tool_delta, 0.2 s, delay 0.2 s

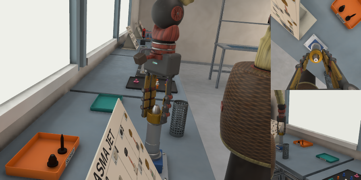R 81 276 635, 0 100 0, -67 0 74, 48. Camera 460, 2 31 95, 100 -8 0

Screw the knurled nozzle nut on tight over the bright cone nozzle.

R500500500500500500515
